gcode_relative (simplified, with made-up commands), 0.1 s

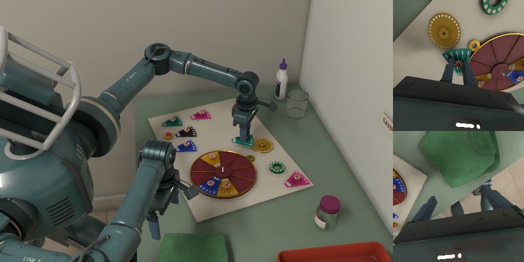R 349 45 153, 0 0 -100, 0 -100 0, 110. L 438 519 70, 0 0 -100, -13 -99 0, 21. Base. Camera 672 -567 963, -28 73 -62, 94 33 -3

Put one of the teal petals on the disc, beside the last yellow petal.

T2 G91 G1 X3.7 Y-22.7 Z0.8 A0.1 B0.0 C-5.6 S19.2
